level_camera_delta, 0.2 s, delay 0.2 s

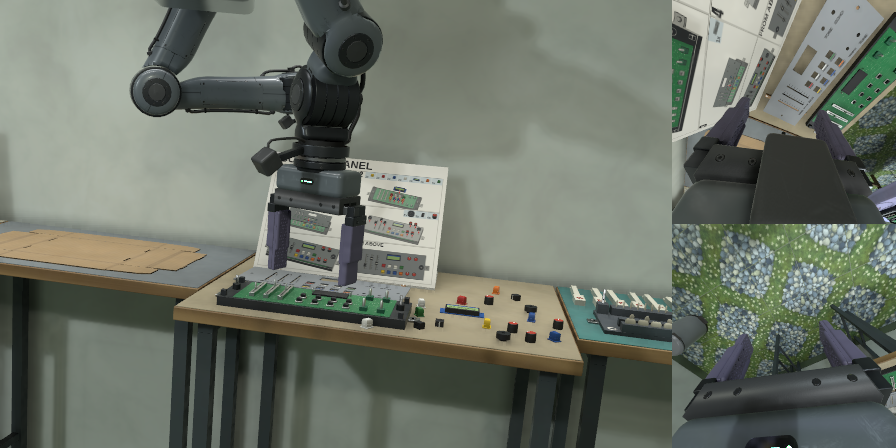R -14 205 907, 0 100 0, -85 0 53, 94. L -19 186 1637, 0 100 0, 10 0 -99, 94. Base. Camera 401, 1 16 99, 100 -8 0

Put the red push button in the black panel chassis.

R500500500 L500500500 B506483626
